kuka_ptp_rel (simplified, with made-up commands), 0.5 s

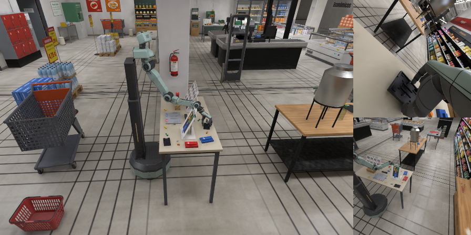R joints 25 28 62 -9 -50 -14, 697 -319 881, -7 -30 -95, 97 -24 0, 42, tips 19 13 149, 19 96 150, 8 52 78, -13 50 70. Torso joints 774. Base. Camera 189 -2162 2133, 8 85 -52, 100 -9 0

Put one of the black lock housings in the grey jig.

PTP_REL {A1 -1.04, A2 -1.89, A3 7.09, A4 -3.85, A5 -6.20, A6 6.10}
GRIP(27.8)
SET_middle({middle_x 0.0, middle_y 2.0, middle_z -0.4})
SET_ring({ring_x 0.0, ring_y 0.9, ring_z -1.5})
